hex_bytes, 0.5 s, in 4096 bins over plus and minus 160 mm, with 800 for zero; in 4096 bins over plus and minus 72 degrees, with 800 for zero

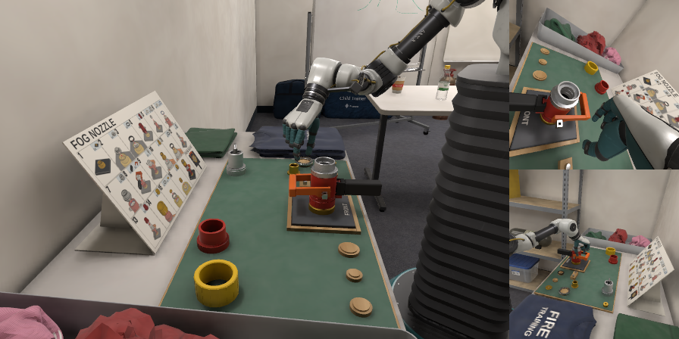R 122 342 843, -3 100 -4, -65 -5 -76, 23, tips 15 21 125, 15 74 126, 6 44 74, -10 40 66, -21 39 59. Base. Camera 490, -1 42 91, 100 2 0

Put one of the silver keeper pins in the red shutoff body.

6EF5DBA4D7D97D9A34FFF8118FA7B38216F97B18058037E38018037E9800800800800800800
